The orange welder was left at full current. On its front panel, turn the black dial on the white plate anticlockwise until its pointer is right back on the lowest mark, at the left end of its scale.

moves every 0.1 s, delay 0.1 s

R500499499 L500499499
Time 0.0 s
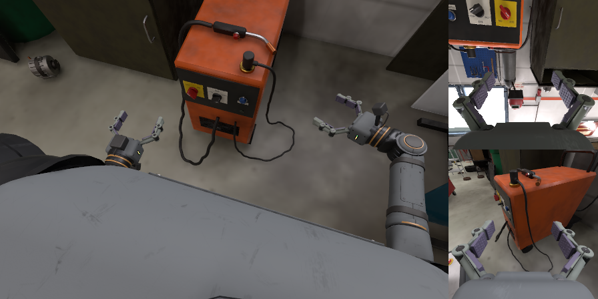C568 R574651342431524568571505570106e581615233 L440650336523514596403508522106e397590226

R500502499 L500502499
R500509499e500509501 L500509499e501510500
R500518500e500518501 L500518500e501519500
R500524500e500525501 L500524500e500526500
R500524500e500527500 L500524500e499526501
R500518499e500522499 L500518499e498520501
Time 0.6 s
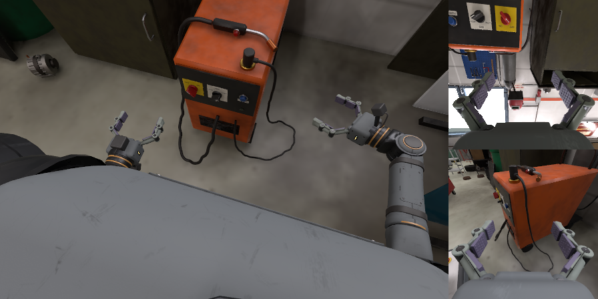C569 R578655339430524567570505571106e585619230 L443654331522514597403508521106e403595219

L500510499
hold
hold
hold
L503504501496499497500
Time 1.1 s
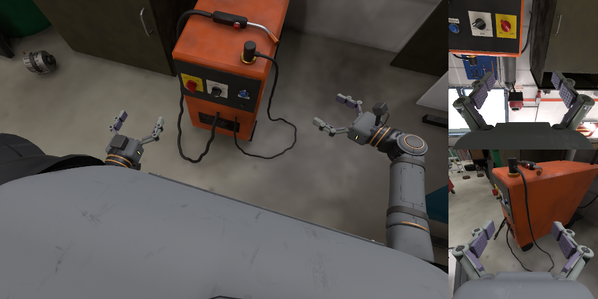C569 R574651342431524568571505570106e580616232 L439650336523514596403508522106e397591225

L506510502492498493500
L512518504486496488500
L518525505481496483500
L527532505477498478500
L534534504475500474500
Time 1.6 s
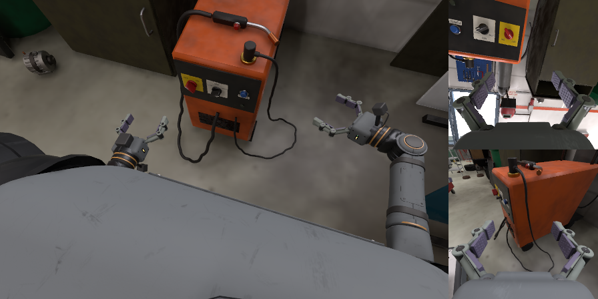C569 R573648341431524568571505570106e579612231 L442654336522527594405526515106e402593223

L533529502478502476500
L529522501483503480500
L522517500487504484500
L519515499489504485500
L521515499489504483500
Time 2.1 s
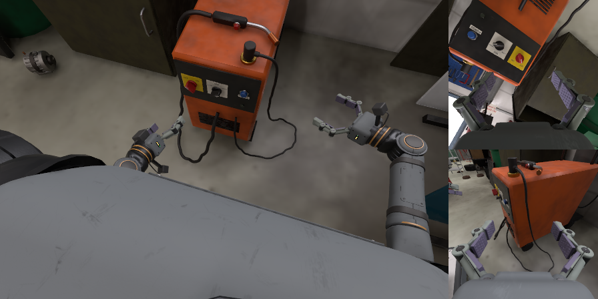C569 R574651342431524568571505570106e580616232 L456668339535542584418556506106e409603227

L528518499487504477500
L534519500486504470487
L536517501487503465500
L534513502489500462474
L530508503491496461500
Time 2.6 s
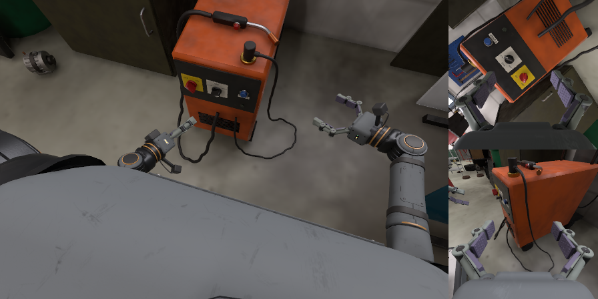C569 R574651342431524568571505570106e580616232 L470676339557537574450587495088e418611232

L526505506492492460479
L523502509494487460500
L520501512495483461479
L517500516495478462500
L514499519495476465479
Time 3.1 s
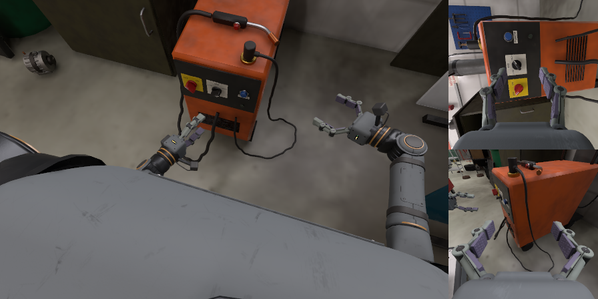C569 R574651342431524568571505570106e580616232 L480677343555510583508598483054e434618238

L512499521495476469500
L509499521495479476500
R499499500 L506499518496484483500
L504499513497489489500
L502500507498494494500
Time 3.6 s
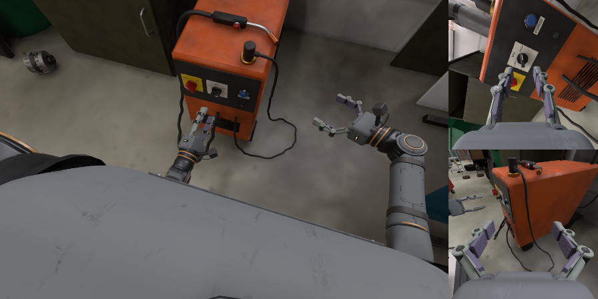C569 R574651342431524568571505570106e580616232 L484677351532500595545588485041e447620243

hold
hold
hold
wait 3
L499498499
hold
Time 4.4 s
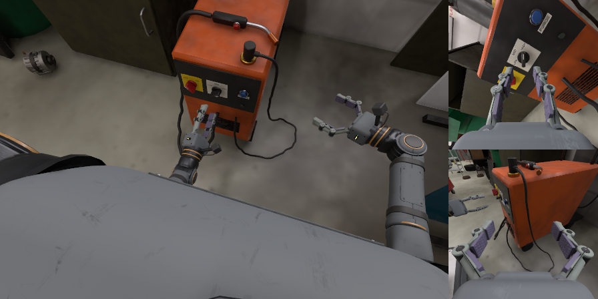C569 R574651342431524568571505570106e580616232 L484677352530500596548587485041e448620243

hold
hold
L503499511
L506500523500500500495
L509500533
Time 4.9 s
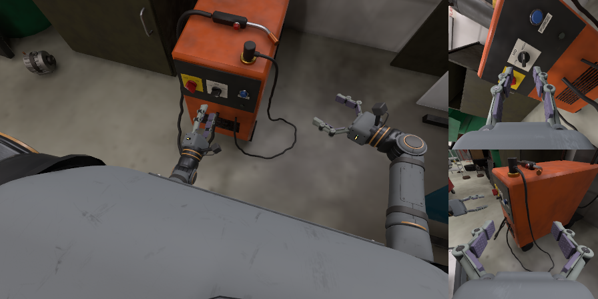C569 R574651342431524568571505570106e580616232 L485677354530500596548587485041e449621245

L510500535500500500492
L509499532
L508499527499500500496
L506499520499500500500
L504499514
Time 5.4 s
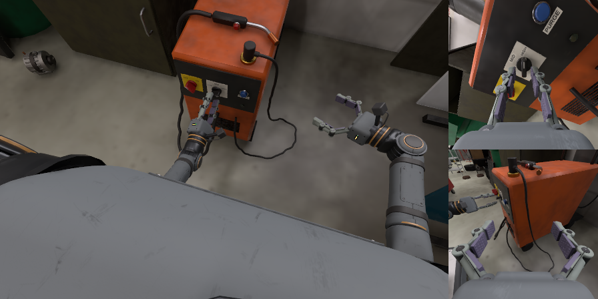C569 R574651342431524568571505570106e580616232 L489677368530500596548587485028e452622258

hold
hold
hold
L500499500500500500472
hold
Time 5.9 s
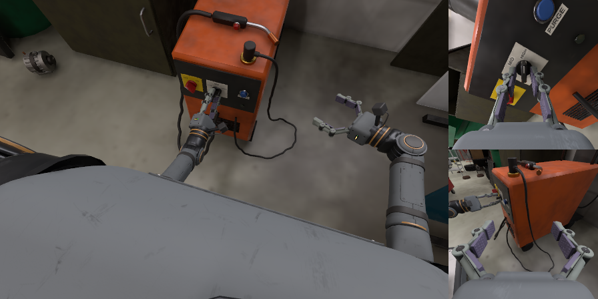C569 R574651342431524568571505570106e580616232 L489677370530500596548587485028e453622259

hold
hold
hold
hold
hold
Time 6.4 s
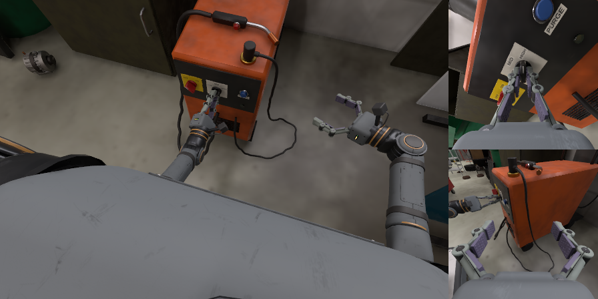C569 R574651342431524568571505570106e580616232 L489678370530501596548587485011e453622259

hold
L499498500497500489500
L499498500493500476500
L499498500488499459500
L499498500485499448500
L499498500482499441500
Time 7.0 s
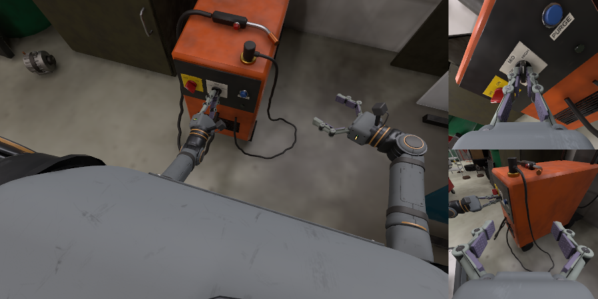C569 R574651342431524568571505570106e580616232 L489678370530501595571567478011e453622259

L499498500481499438500
L499497500481499436500
L498497500480499436500
L498497500480499436500
L498497500481499438500
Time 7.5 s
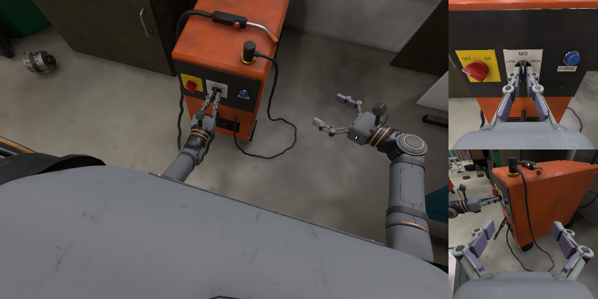C569 R574652342431524568571505570106e580616232 L490678370530501595591471472011e453622259

L498497500482499443500
L498498500485499451500
L497498500488499462500
L497498500492499473500
L497498500495499484500
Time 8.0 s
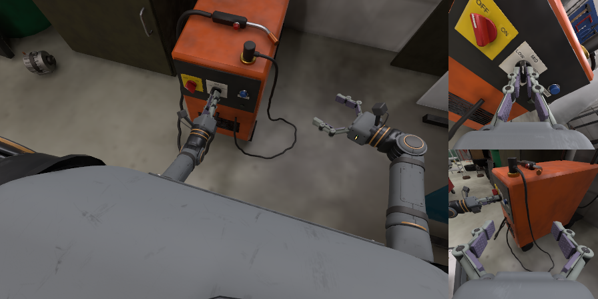C569 R574652342431524568571505570106e580616232 L490678370530501595552416485011e452622259

hold
hold
hold
hold
L497498500500499499521
hold
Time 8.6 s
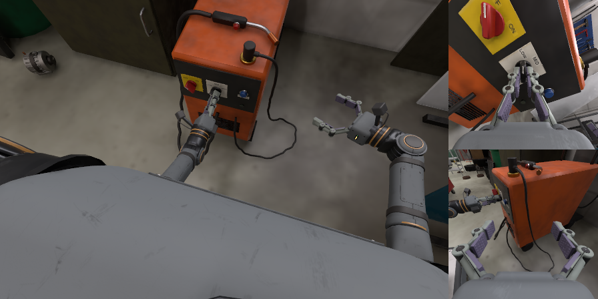C569 R577650343431524568571505570106e583614233 L493675371530501595548413486012e455620260

hold
hold
hold
hold
L499499496500500499504
L496499489
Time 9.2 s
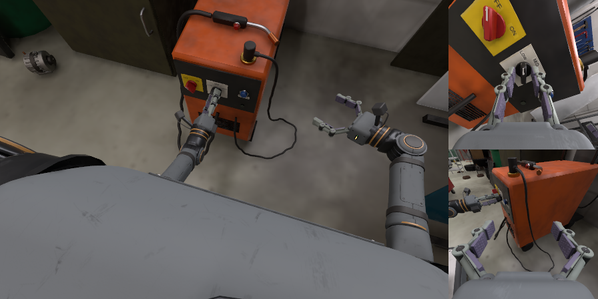C569 R574651342431524568571505570106e580616232 L489677370529501596547413487032e453622259

L493499477500500500526
L489499466
L486499457500500500540
L484498452500500500536
L485498452501500500539
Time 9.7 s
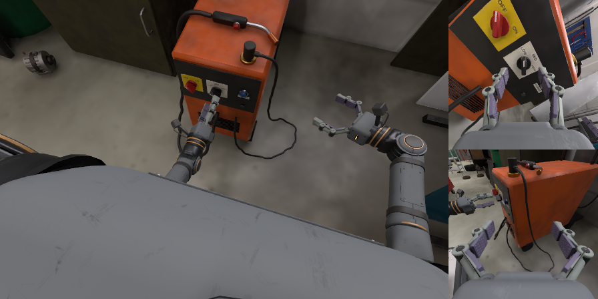C569 R574651342431524568571505570106e580616232 L485677356529502596547413487081e449621245

L486498455
L489499463
L491499472
L494499482
hold
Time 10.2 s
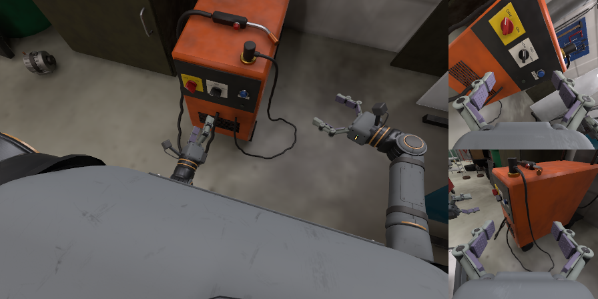C569 R574651342431524568571505570106e580616232 L480677342529501596547413487106e445618234

hold
hold
hold
hold
hold
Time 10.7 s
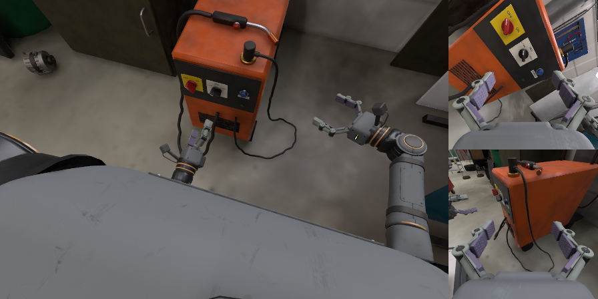C569 R574651342431524568571505570106e580616232 L480677341529501596547413487106e445618233

hold
hold
hold
hold
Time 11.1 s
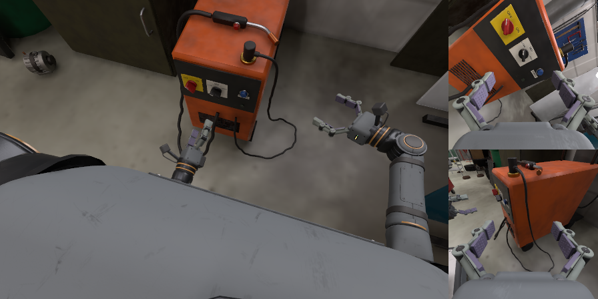C569 R574651342431524568571505570106e580616232 L480677341529501596547413486106e445618233

hold
hold
hold
hold
hold
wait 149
done
